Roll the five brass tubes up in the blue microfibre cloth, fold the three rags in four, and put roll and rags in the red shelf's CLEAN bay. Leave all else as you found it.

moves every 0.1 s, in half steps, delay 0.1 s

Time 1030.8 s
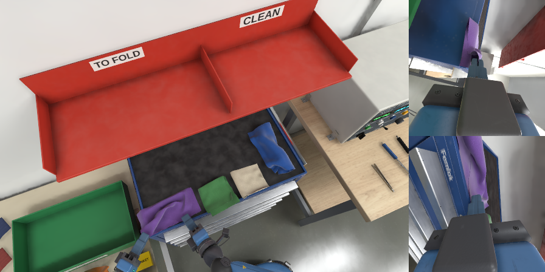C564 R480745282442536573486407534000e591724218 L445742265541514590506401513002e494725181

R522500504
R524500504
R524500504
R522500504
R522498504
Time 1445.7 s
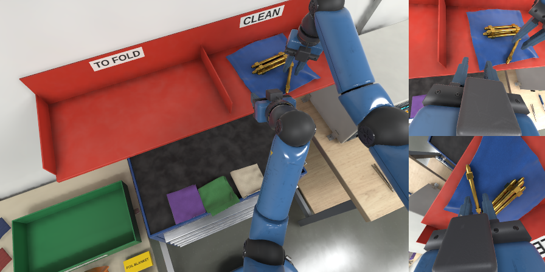C564 R568657383493600501404493528026e596616307 L540650353488562578599500515038e537668249

R503492492
hold
R498506502
R498514504
R500518502
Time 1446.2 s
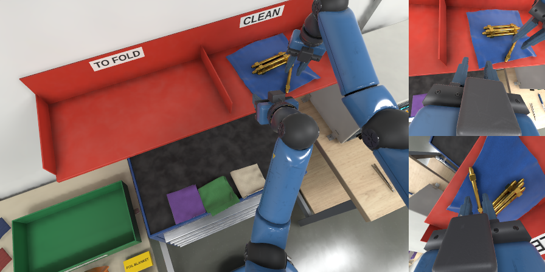C564 R569656381493600502404493528026e596616307 L541649351488561578599501515038e537668248

R502518496502500500500
R503516494
R501516494
R502514496
R500512500
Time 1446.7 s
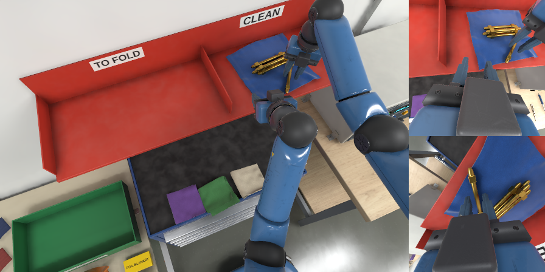C564 R569661382493600503404493528026e596623306 L541649352488561578599501515038e537667249

R500506502
hold
R500500500
L502498498
R500498498
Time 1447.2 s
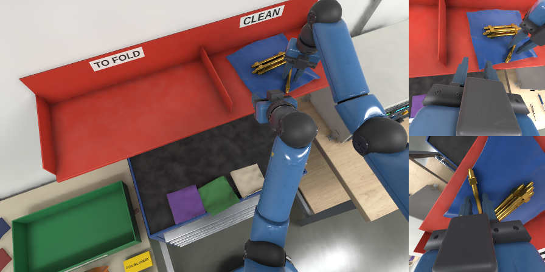C564 R569663382493600502404493528026e596624306 L541649352488561578599500515038e537668249

R498502500
R498506502
R498508502
R498508500
R500506500
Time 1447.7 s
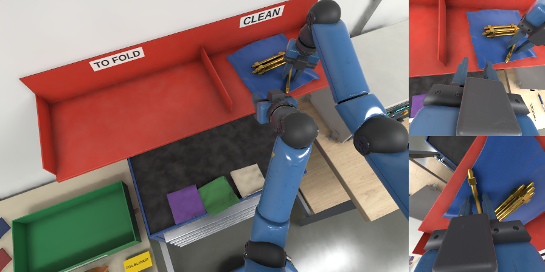C564 R569664382493600503404493528026e596623306 L541649352488561578599500515038e537667249

R500504500
hold
R500500498
hold
hold
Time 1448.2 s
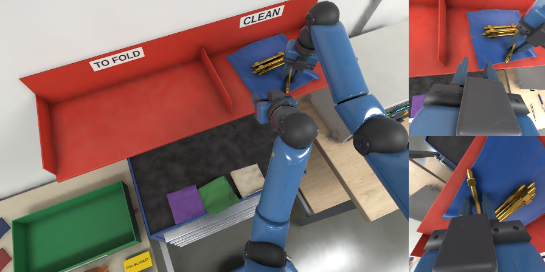C564 R569665382493600503404493528026e596624306 L541649352488561578599500515038e537667249

hold
hold
R500500500
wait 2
R500500500500500500474
hold
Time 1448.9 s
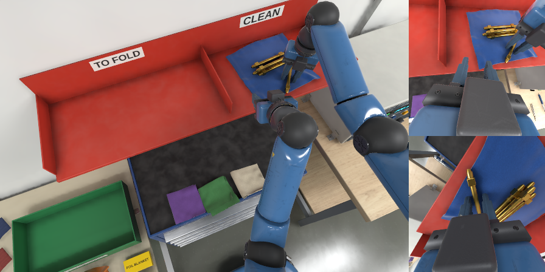C564 R569665382493600502404493528026e596623306 L541649352488561578599500515038e537667249

hold
hold
hold
hold
hold
hold
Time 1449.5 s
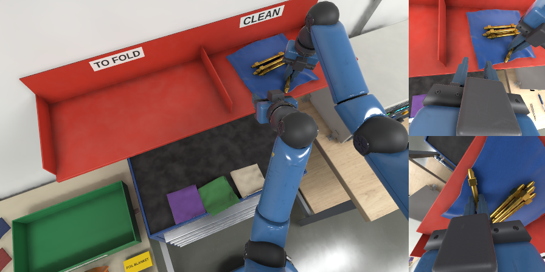C564 R569665382493600502404493528010e596623306 L541649352488561578599500515038e537667249

hold
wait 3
R500492498
R500484498
R500476498498504500500
R498470496498512500500
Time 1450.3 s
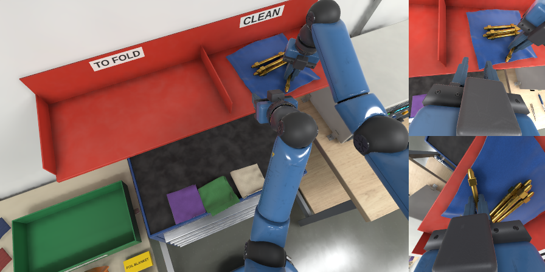C564 R569663382493600502404493528010e596623306 L541649352488561578599501515038e537667249

R496466496500520500500
R493468495500526500500
R494476497500530500500
R492486499500530500500
R492492499500528500500
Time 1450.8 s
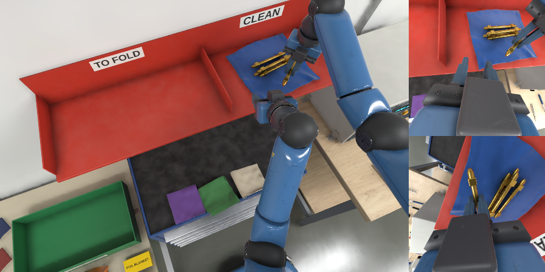C564 R567656381494600503413493549010e595619306 L541649352488561578599500515038e537667249

R492496499500528500500
R492498499500528500500
R490498499500528500500
R490498499500530500500
R490498499500530500500
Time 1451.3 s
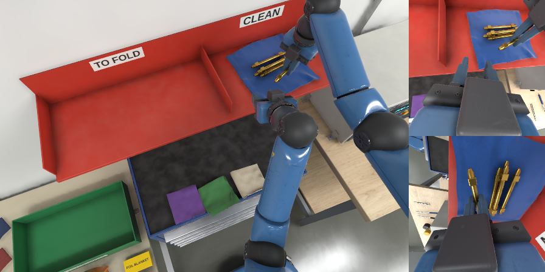C564 R565655381495600505430493571010e593618306 L541649352488561578599501515038e537667249

R490498499500528500500
R490498499500526500500
R492498499500522500500
R496498498500518500500
R498498498
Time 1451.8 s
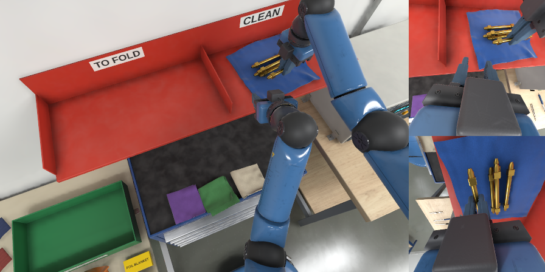C564 R562655381496600506450493586010e591616305 L541649352488561578599500515038e537667249

hold
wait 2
B502500500
B506500500
R500500500500502500500 B511500500
B516500500
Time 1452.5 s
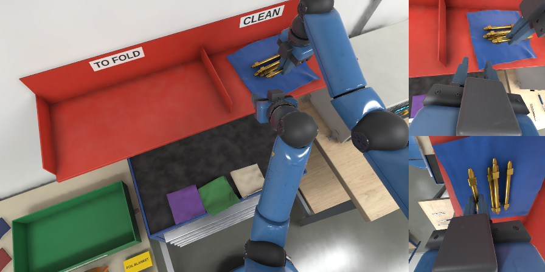C564 R562654382496600506452493587010e590616306 L541649352488561578599501515038e536667250

B521500500
B523500500
B524500500
B524500500
B522500500
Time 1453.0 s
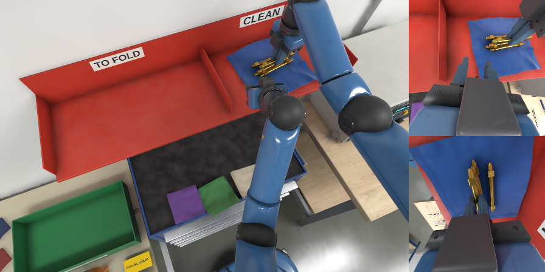C564 R557655393496600506453493588010e586617316 L536650364488562578599500515038e532667260

R502496496 B518500500
B514500500
B509500500
hold
hold
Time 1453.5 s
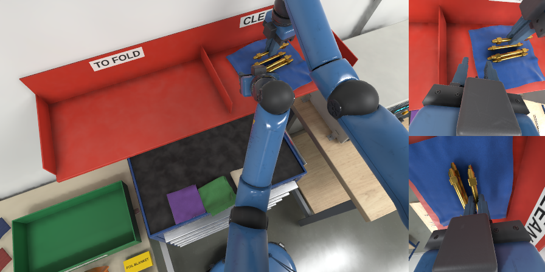C564 R553655402496600506453493588010e582616325 L533650372488562578599500515038e528667268

hold
hold
hold
hold
hold
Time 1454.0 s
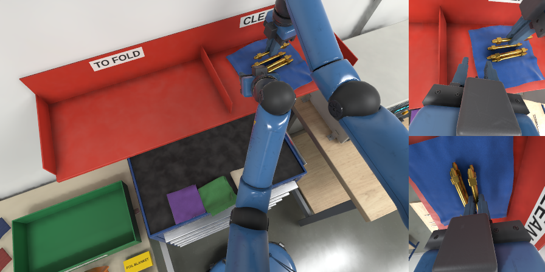C564 R554654401496600506453493588010e582616325 L533649371488561578599501515038e528667268

hold
hold
hold
hold
hold
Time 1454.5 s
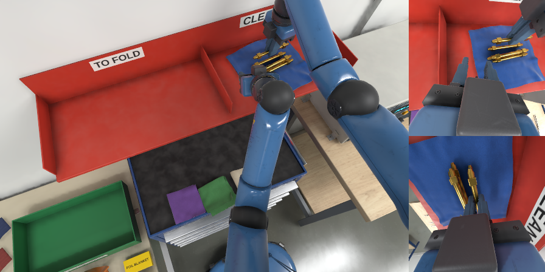C564 R554655401496600506453493588010e582616325 L533649372488561578599500515038e528667269

R500508500
R500518500
R500522500
R500518498
R500512498
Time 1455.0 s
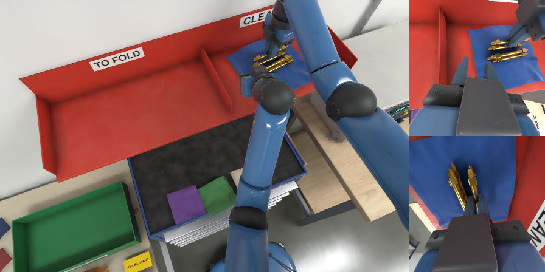C564 R554658401496600506453493588010e582619325 L533649372488561578599500515038e528667269

R500510498
R500506498
R500504498
R500504500
hold
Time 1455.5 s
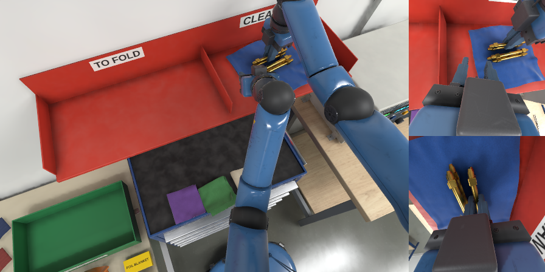C564 R554661401496600506453493588010e582622325 L533649372488561578599500515038e528667269

R502500500
hold
hold
hold
hold
hold
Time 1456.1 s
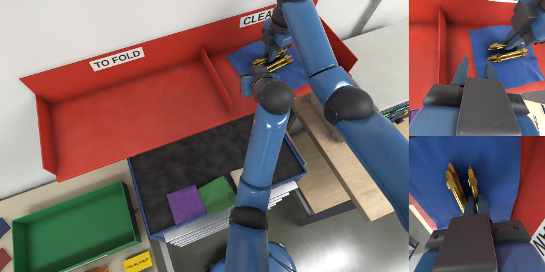C564 R554661401496600506453493588010e583622325 L533649372488561578599500515038e528667269

R500498498
hold
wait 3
R500500500
hold
hold
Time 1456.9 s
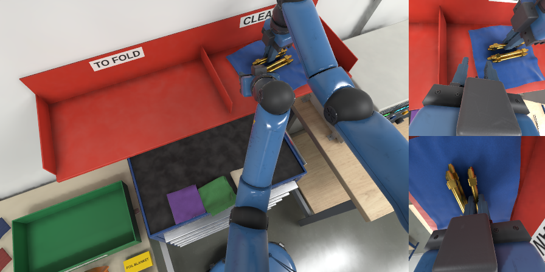C564 R554661401496600506453493588010e583622325 L533649372488561578599500515038e528667269

hold
R500500498500500500515
R500500498500500500508
hold
hold
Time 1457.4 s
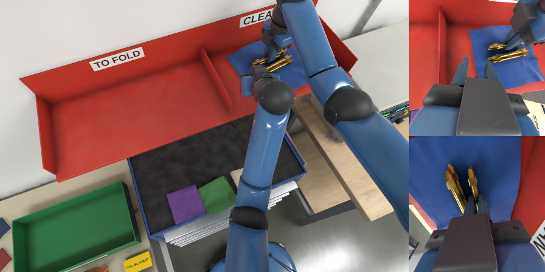C564 R554662401496600506452493588010e583622325 L533649372488561578599500515038e528667269

hold
hold
hold
hold
hold
hold
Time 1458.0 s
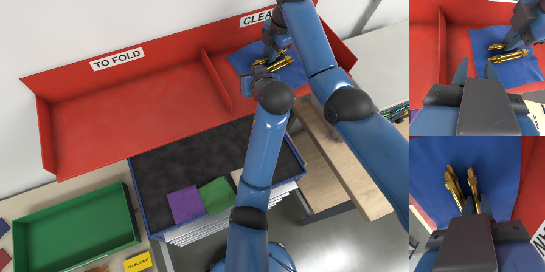C564 R554662401496600506452493588018e583622325 L533649372488561578599500515038e528667269

R500494500
R500488500
R500484498
R500484498
R500484498
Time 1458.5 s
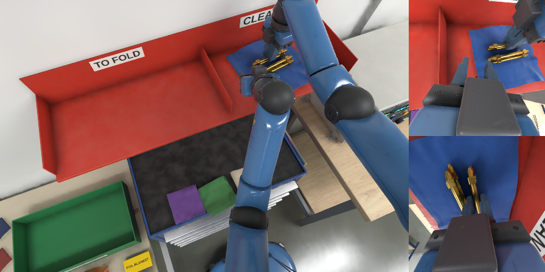C564 R554659401496600506453493588018e583621325 L533649372488561578599500515038e528667269

R500484500
hold
hold
hold
R502496496496500504540
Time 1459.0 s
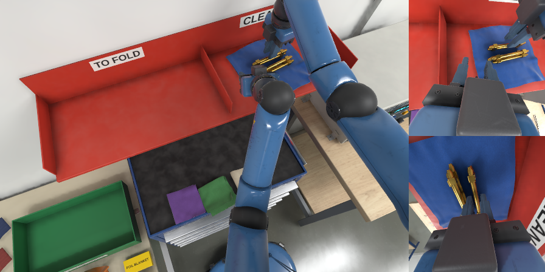C564 R554657401496600506452493588018e582618325 L533649372488561578599500515038e528667269

R503494492491500509540
R507494489487498513540
R507496487485498515540
R507496485487500513540
R507498485493500507540
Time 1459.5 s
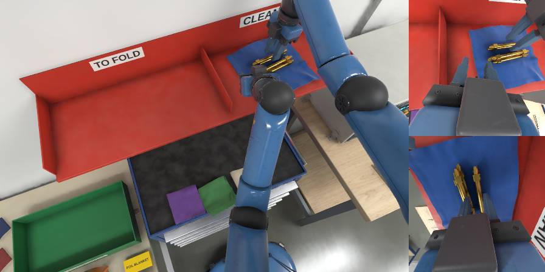C564 R555656399486599496452497588036e586614326 L533649372488561578599500515038e528667269

R505502486496500502529
R503502488
hold
hold
R502500498
